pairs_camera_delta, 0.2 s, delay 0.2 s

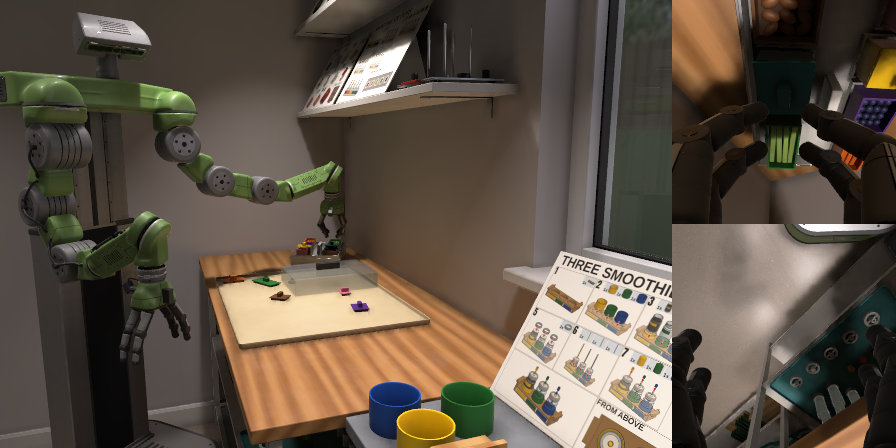R -397 268 1148, 1 99 16, 46 -15 88, 126, tips 18 -74 147, 18 74 147, -18 74 147, -18 -74 147. L -14 35 2073, 1 90 44, -100 -3 9, 25, tips 18 21 146, 18 -21 147, -18 -22 147, -18 21 147. Base. Camera 480, -1 -99 -16

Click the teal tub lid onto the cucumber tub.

R: position x=+0 y=+0 z=+0 thumb thumb_x=+0 thumb_y=+0 thumb_z=+0 index index_x=+0 index_y=+0 index_z=+0 middle middle_x=+0 middle_y=+0 middle_z=+0 ring ring_x=+0 ring_y=+0 ring_z=+0 | L: position x=+1 y=+23 z=+8 rotation rx=-1.2 ry=-0.6 rz=+0.0 grip=-2 thumb thumb_x=+0 thumb_y=-1 thumb_z=+0 index index_x=+0 index_y=+1 index_z=+0 middle middle_x=+0 middle_y=+2 middle_z=+0 ring ring_x=+0 ring_y=-2 ring_z=+0 | base forward=+0 left=+0 turn_left=+0.0
